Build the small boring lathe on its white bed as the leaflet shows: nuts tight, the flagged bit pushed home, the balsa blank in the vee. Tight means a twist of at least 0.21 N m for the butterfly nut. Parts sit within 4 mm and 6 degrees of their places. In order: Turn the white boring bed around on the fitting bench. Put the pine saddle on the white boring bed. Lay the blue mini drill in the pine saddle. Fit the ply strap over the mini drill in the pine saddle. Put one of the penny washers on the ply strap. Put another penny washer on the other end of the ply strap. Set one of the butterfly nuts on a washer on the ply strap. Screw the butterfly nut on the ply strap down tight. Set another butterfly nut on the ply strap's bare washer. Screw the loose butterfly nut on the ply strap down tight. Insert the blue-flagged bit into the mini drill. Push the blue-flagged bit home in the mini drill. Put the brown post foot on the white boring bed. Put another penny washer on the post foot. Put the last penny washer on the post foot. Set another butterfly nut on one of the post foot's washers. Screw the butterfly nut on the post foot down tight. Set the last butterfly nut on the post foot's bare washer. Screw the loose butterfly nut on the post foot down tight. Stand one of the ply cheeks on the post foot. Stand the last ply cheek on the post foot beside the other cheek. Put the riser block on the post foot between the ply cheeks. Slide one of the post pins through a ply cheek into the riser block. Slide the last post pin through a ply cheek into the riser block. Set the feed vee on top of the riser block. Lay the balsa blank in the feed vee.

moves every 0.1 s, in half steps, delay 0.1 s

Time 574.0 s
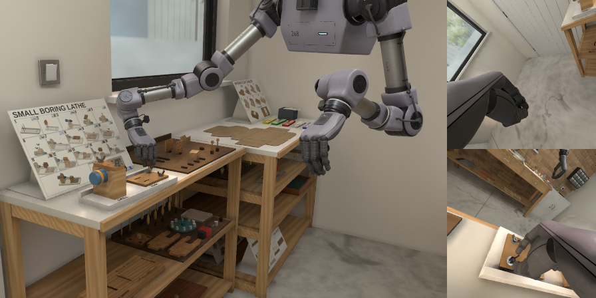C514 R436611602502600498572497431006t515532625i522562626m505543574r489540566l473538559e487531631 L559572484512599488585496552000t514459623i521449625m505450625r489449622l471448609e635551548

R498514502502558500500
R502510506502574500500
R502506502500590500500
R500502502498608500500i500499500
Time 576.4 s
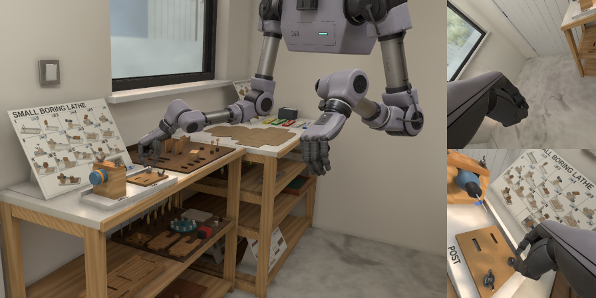C514 R437610604498600500400498492004t515533624i522560625m505543574r489540566l473538559e536554637 L560572484512599488585496552000t514459623i521449625m505450625r489449622l471448609e635551547

R496496498498378500500
R496496498498376500500
R496496496498380498500
R496496496498380498500
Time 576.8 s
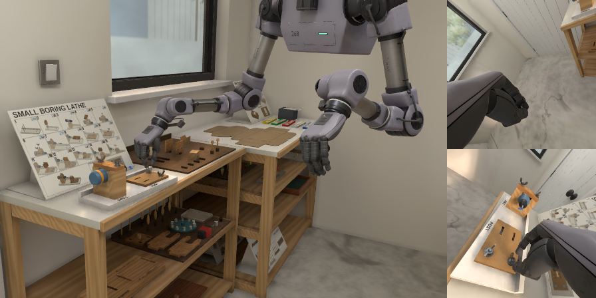C514 R436609604498600499442499418006t515532625i522561625m505543574r489540566l473538559e526551655 L560573484512599488585496552000t514459623i521449625m505450625r489449622l471448609e635551547

R498496496496378498500
R498496496496378496500
R498496496498384496500
R500494494500388498500
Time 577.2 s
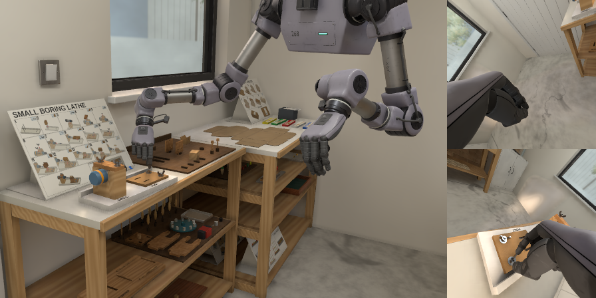C514 R436610603500600498525498403006t515532625i522561625m505543574r489540566l473538559e504543651 L560573484512599488585496552000t514459623i521449625m505450625r489449622l471448609e635551548

R502498496500404498500
R504510496500438496500
R502520496
R504518500
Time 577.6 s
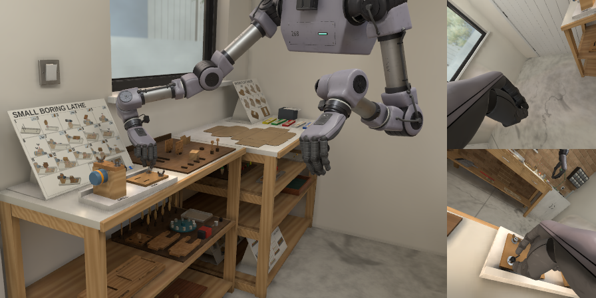C514 R436610602502600498571497430006t515532625i522561625m505543574r489540566l473538559e487530631 L559572484512599488585496552000t514459623i521449625m505450625r489449622l471448609e635551548

hold
hold
hold
R498504502500528500500
R498508502500558500500
